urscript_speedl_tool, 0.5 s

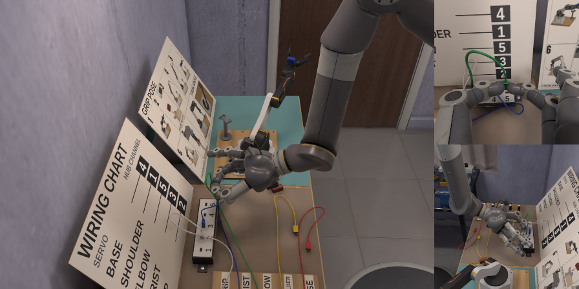R -46 777 717, -89 45 8, 13 7 99, 4, tips 0 -16 159, 30 94 177, 0 11 161, -30 94 176. Camera 888, -3 66 75, 100 5 0

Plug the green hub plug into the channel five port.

speedl(in_tool([0.007, 0.005, 0.018, 0.05, 0.06, -0.16]), a=5)
rq_move(255)
set_thumb([0.000, 0.000, 0.000])
set_index([0.000, 0.000, 0.000])
set_middle([0.000, 0.002, 0.004])
set_ring([0.000, 0.000, 0.000])
